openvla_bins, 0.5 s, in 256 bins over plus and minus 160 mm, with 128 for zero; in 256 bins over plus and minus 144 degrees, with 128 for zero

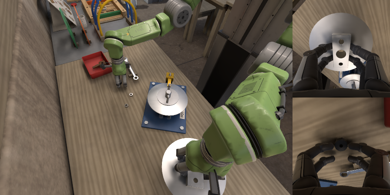R -135 -87 823, 1 59 81, -14 -80 59, 32, tips 19 -24 131, 18 24 131, -18 24 131, -18 -24 131. L 134 194 406, 0 59 80, -99 -13 10, 35, tips 19 25 146, 18 -26 146, -18 -26 146, -18 25 146. Base. Camera 1416, 0 -60 -80

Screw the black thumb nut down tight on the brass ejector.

128 132 134 128 128 128 54 128 127 128 128 127 128 128 122 128 128 134 128 128 128 128 128 128 128 40 128 128 128 128 128 128 128 128 128 128 128 128 128 128 128
